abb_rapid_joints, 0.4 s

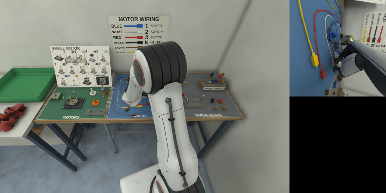R joints -3 25 125 -128 49 74, 637 -147 31, 7 -76 -65, 100 6 4, 3, tips 21 48 177, 22 83 177, 9 61 105, -14 57 94, -30 56 84. Torso joints 500. Base. Camera 17 129 717, 64 -24 -73, -35 -94 0
MoveAbsJ [-3.4,24.6,124.7,-127.8,48.8,74.2], vmax, fine, tool0;
g_MoveTo 3.5;
Set_thumb [21.3,47.6,176.6];
Set_index [22.4,83.4,177.3];
Set_middle [9.3,61.3,104.9];
Set_ring [-14.0,57.1,93.7];
Set_little [-30.0,55.7,84.3];
Set_torso [500.3];
Set_base [0.0,0.0,0.0];

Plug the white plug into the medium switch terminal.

MoveAbsJ [-3.4,25.2,124.9,-128.7,49.2,75.2], vmax, fine, tool0;
g_MoveTo 4.8;
Set_thumb [20.7,47.6,176.8];
Set_index [21.8,85.3,178.2];
Set_middle [9.2,60.9,104.6];
Set_ring [-14.1,57.1,93.6];
Set_little [-29.7,55.8,84.0];
Set_base [0.0,0.1,0.0];
